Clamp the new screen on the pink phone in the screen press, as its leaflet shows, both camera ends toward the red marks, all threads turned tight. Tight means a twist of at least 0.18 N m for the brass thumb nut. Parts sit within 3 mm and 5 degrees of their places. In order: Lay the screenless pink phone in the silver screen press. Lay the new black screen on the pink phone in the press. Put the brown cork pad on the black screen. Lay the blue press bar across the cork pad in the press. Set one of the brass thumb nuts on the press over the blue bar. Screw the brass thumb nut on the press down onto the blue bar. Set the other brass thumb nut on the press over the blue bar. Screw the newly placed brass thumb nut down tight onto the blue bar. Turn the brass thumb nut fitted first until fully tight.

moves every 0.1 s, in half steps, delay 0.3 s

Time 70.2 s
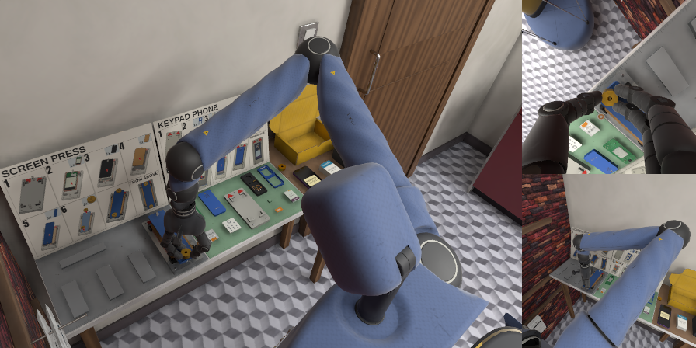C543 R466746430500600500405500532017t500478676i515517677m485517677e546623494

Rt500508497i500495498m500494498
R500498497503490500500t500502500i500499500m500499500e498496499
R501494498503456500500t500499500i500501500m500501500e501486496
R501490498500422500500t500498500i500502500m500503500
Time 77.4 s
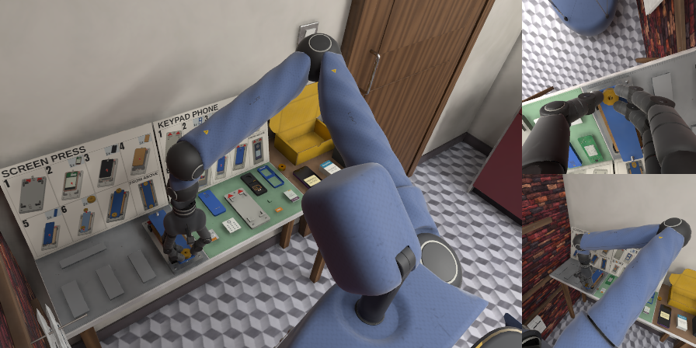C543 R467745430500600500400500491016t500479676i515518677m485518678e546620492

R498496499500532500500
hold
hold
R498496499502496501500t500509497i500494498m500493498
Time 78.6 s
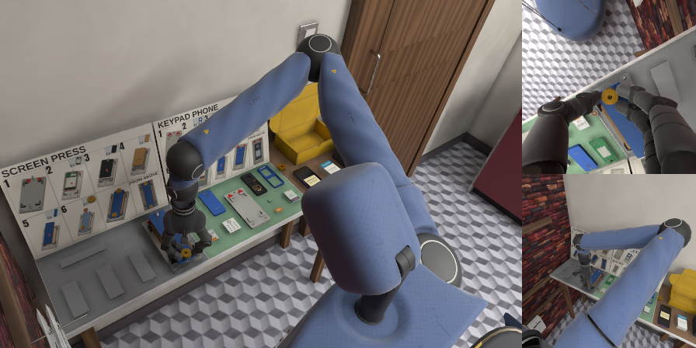C543 R466745430500600500403500475025t500475676i515522677m485522677e546620492

R498498499500402500500e500486494
R498498499500402500500t500500501i500502500
R497498497500402500500t500499501m500501500
R497498497502402501500e498484493
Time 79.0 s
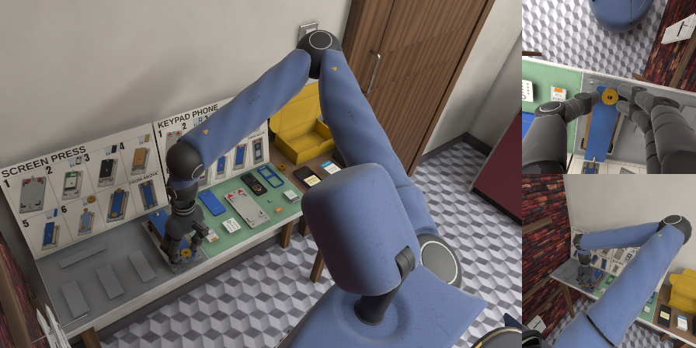C543 R466745430500600500444500417028t500474676i515524678m485524678e546616491

R498496499502402501500
R498496496500402500500e498482490
R498498496500402500500
R497498497500402500500e497486492
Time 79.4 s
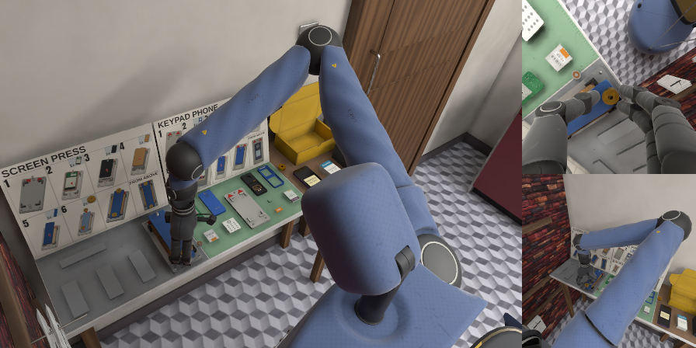C543 R466745431499600500512500401029t500473677i515525678m485525678e545612489

R498496496500402500500
R498498496500402500500e496482489
R501498496500402500500
R500496494500402500500
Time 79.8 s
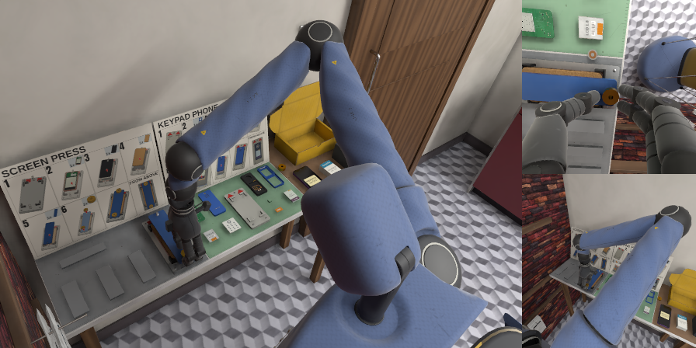C543 R465745430500600500575500433030t500473677i515525678m485525678e544608486

R500496494500402500500e495482490
R500500494500402500500
R500498494500402500500e496482489
R501498496500402500500
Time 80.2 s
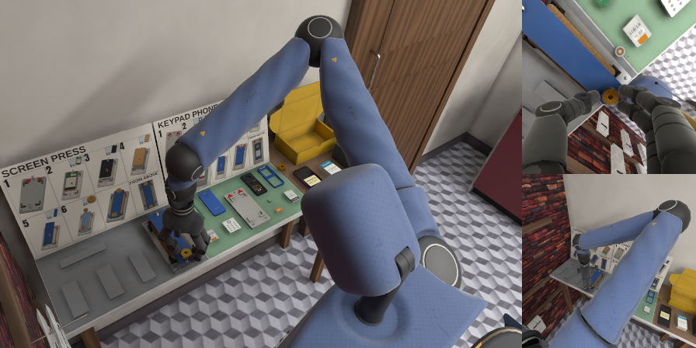C543 R465745430500600500600500500030t500473677i515525678m485525678e543604484

R503496497500402500500e499482489
R501498496500402500500
R500498497500404500500e498484490
R500498497500404500500
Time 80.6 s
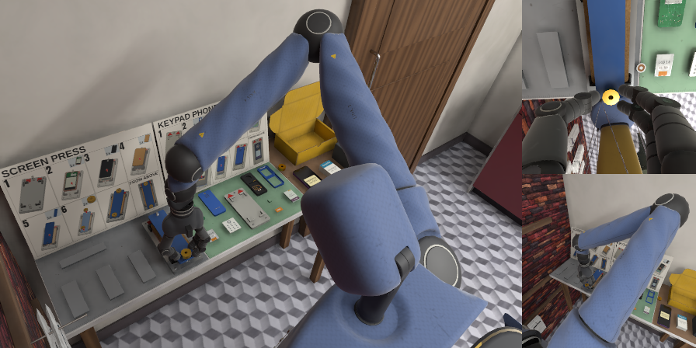C543 R466745429500600500575500566030t500473677i515525678m485525678e542599481

R503496497500402500500e499482489
R503498497500402500500
R501498498500402500500t500505500i500496500m500496500e499482489
R501498498500402500500
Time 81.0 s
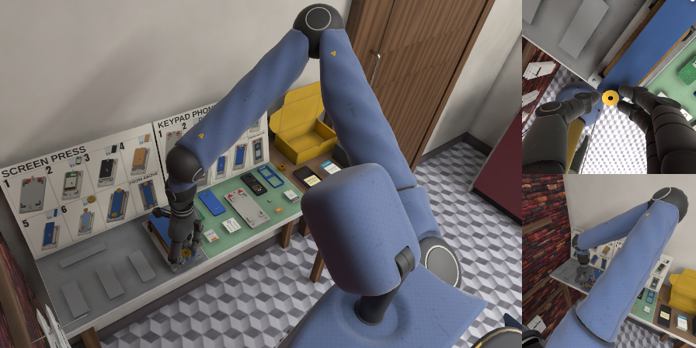C543 R466745429500600500513500599030t500473677i515525678m485525678e541595478

R501496498500406500500t500505500i500496500m500496500e498482487
R501496498500440500500t500505500i500496500m500496500
R500496497500476500500t500501500i500496500m500496500
Ri500496500m500501500
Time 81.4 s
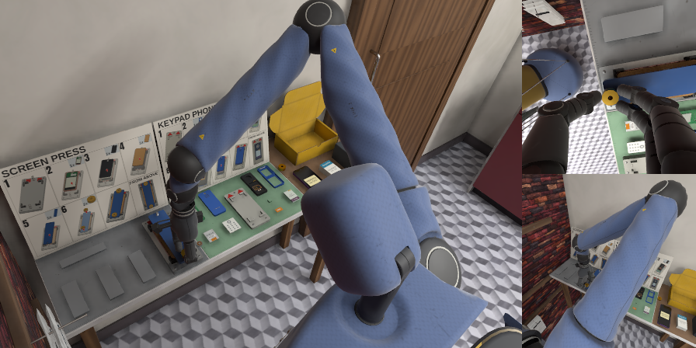C543 R466745429500600500445499584022t500477677i515522678m485522678e540591475

Rt500503499i500499500m500498500
R500498497500506500500t500509497i500496498m500495498
R500498497500536500500t500513495i500494497m500492497
R498498496500572500500t500512496m500492497e504518514
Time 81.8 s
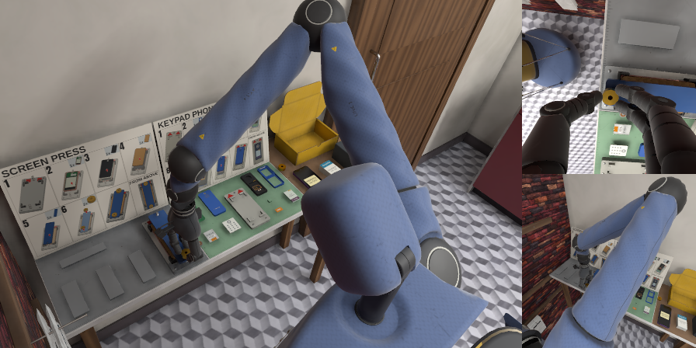C543 R466745429499600500437499578020t500478677i515519678m485522678e540590474

R497498497500594500500i500493498m500492498
R497498497500598500500t500512495i500492497m500491497e505520515
R497498497500598500500t500514495i500490497m500489497
R497498497500598500500
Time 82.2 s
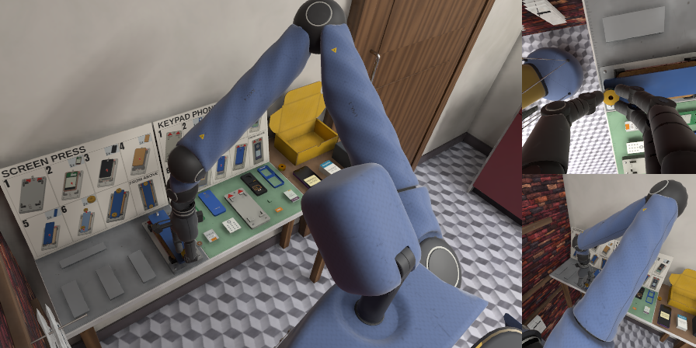C543 R466745429500600500476500597017t500480676i515519677m485520678e540593476

R497498500500598500500
R497498500503598500500m500489496e502522515
R498498499503598500500
R498498499500596500500e504518511
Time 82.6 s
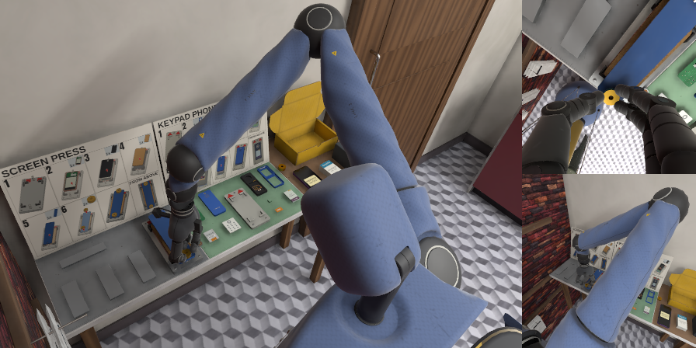C543 R466745429499600499546501589016t500480676i515519677m485520678e542598480

R498498499500596500500
R500498500500598500500
R500498500500598500500e507522514
R500498500500598500500
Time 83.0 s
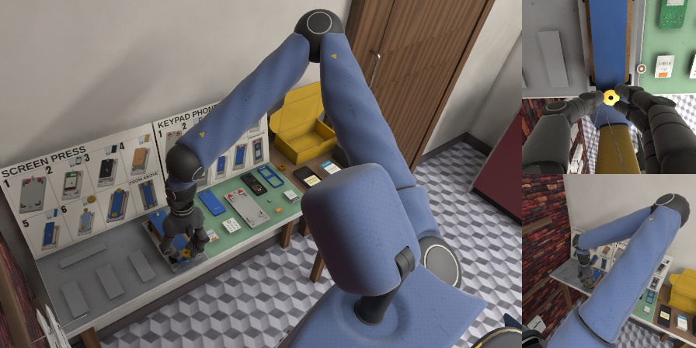C543 R465745430499600500593500537016t500480676i515519677m485520678e542601482

R500498497501598498500
R501498498501598498500
R501498498500596500500e505518510
R501498498502596501500
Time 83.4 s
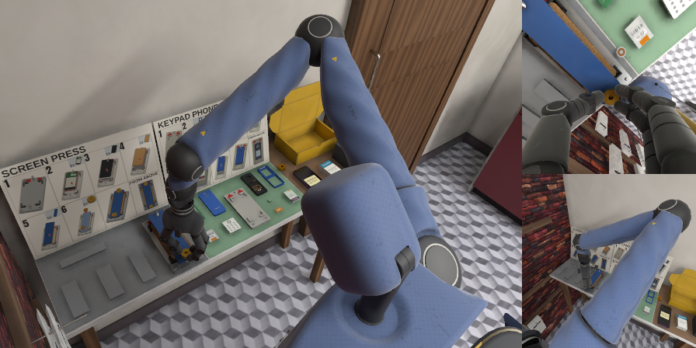C543 R465745430500600500594500466016t500480676i515519678m485520678e544606485

R501498498500598500500
R501498498500598500500
R500498497500598500500e504522511
R501498496501598498500
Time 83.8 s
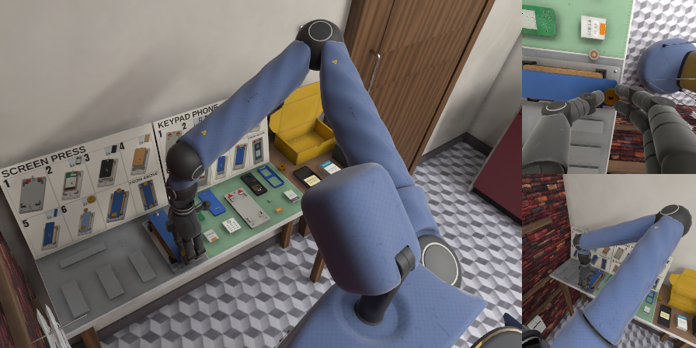C543 R466745431499600500549500413016t500480676i515519678m485520678e545610488

R501498496500598500500e503518508
R500498497500598500500
R500498497500598500500
R498498496500598500500e505520510
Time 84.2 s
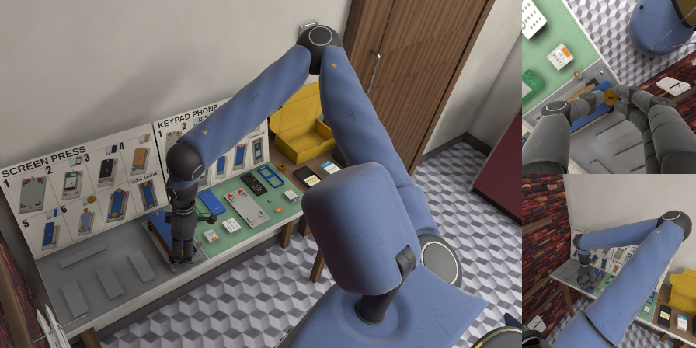C543 R466745431500600500480500402016t500480677i515519678m485519677e545614490

R500498494500598500500
R498498496500596500500
R498498496500598500500e503520508
R498498496502598501500
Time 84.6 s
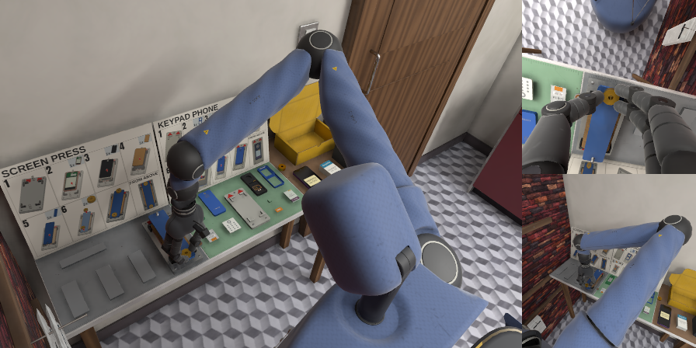C543 R467745430500600500420500440016t500480677i515519678m485519677e546618491

R498498496502598501500e503514505
R498498496500596500500
R497498497500570500500
hold
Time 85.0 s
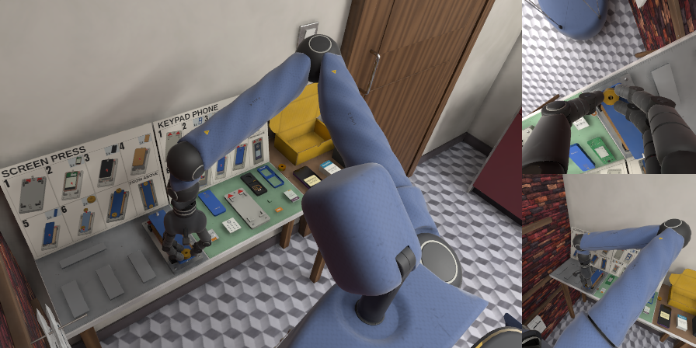C543 R467745430500600500400500507016t500480677i515519678m485519677e546621493

R498498499502506501500
hold
Rt500513495i500491497m500492498
R498498499500498500500t500506498i500496499m500496499
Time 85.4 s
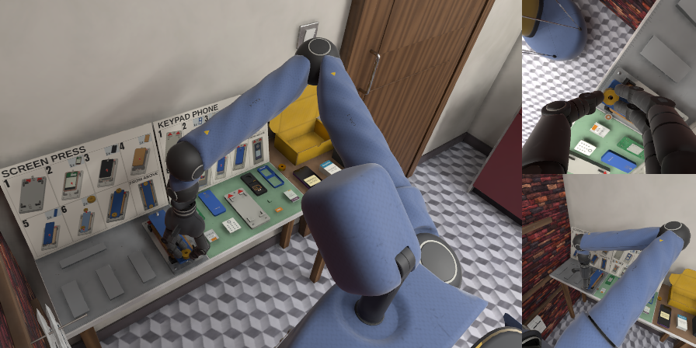C543 R467745429500600500407500537016t500480677i515518677m485519677e546623493

R498498499500494500500t500499500i500501500m500501500
R498498499500466500500t500498500i500502500m500502500
R497498500500430500500t500497500i500503500m500503500e501486496
R499498502500408500500t500497500i500504500m500504500
R498498499502402501500t500496499i500505500m500505500
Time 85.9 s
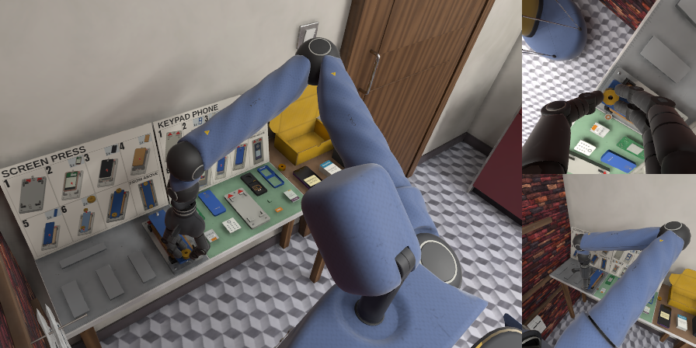C543 R467745429499600500406500534019t500478677i515519678m485520678e546623493

R500498500500402500500t500497499m500503500e501488496
R500498500501402498500
R498496499500402500500t500499500e498486493
R498498496500402500500
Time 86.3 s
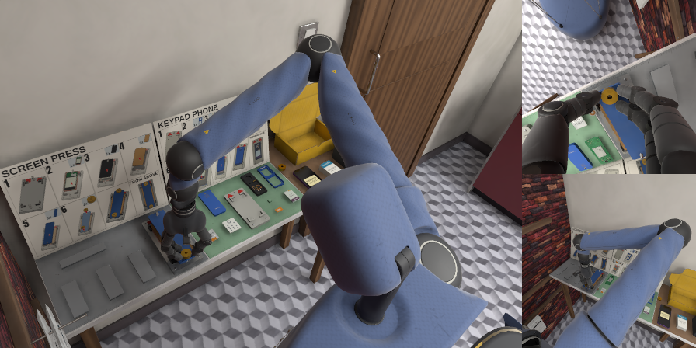C543 R466745430499600500405499469027t500474677i515524678m485524678e546619492

R498498499500402500500e501482493
R498498499500402500500
R497496497500402500500
R498498499500404500500e498486493
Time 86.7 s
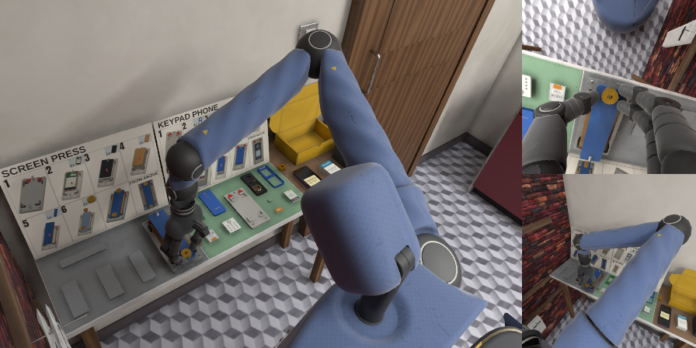C543 R466745430500600500449500414030t500472676i515525678m485525678e545615490

R497498497500404500500
R497496495500402500500e497482492
R498498496500402500500
R500498497502402501500e499484492
